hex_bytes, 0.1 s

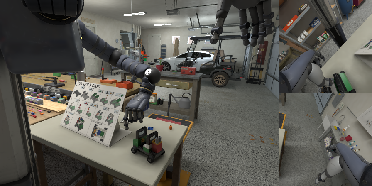R 218 -27 400, 0 100 0, 92 0 40, 96, tips 15 -12 123, 21 106 124, 4 106 125, -13 107 122, -28 104 102. L -19 303 646, 2 100 1, 68 -3 73, 48, tips 15 -4 124, 15 -90 125, 7 -43 74, -10 -40 66, -21 -38 59. Base. Camera 458, 0 25 97, 100 -1 0

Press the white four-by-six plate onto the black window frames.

80080080080080080000080080080080080080080080080080080080080080080080080080080080080073080182D8008007CD800800800800800800800800800800800800800
